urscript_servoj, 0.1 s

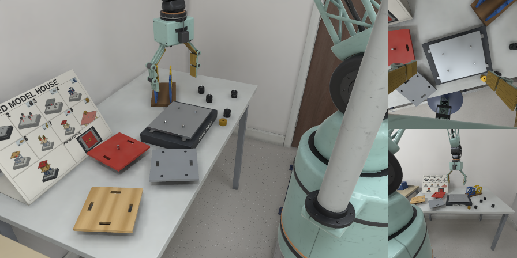R joints 0 35 119 0 26 0, 684 -5 225, 0 0 -100, 0 -100 0, 176. Torso joints 190. Base. Camera -131 674 722, 60 -57 -55, -69 -73 1
servoj([0.0075, 0.6067, 2.0782, -0.0007, 0.4583, -0.0071])
rq_move(0)
set_torso([0.190])
set_base([0.000, 0.000, 0.0000])

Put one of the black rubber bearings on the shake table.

servoj([0.0076, 0.6036, 2.0791, -0.0002, 0.4589, -0.0076])
set_torso([0.165])
set_base([0.000, 0.000, 0.0003])
